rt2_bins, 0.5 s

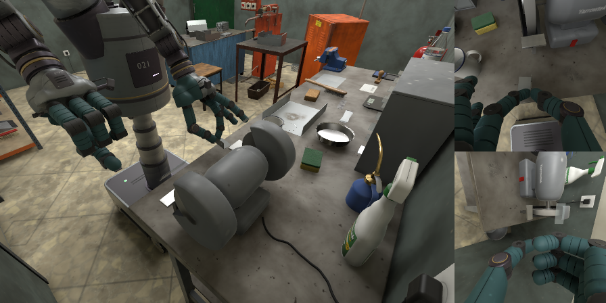R 584 -398 207, 73 1 -68, 68 0 73, 0, tips 0 0 232, 37 17 173, 0 18 174, -37 17 173. L 565 -24 72, 54 0 -84, -13 -99 -8, 0, tips 0 14 231, 37 -137 226, 0 -10 234, -37 -137 226. Camera 1043 -526 547, -50 60 -63, 77 63 0

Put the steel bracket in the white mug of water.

0 128 128 128 128 128 128 255 128 128 128 128 128 128 128 128 128 128 128 128 143 154 165 145 182 94 255 128 128 128 128 134 131 128 128 128 128 134 131
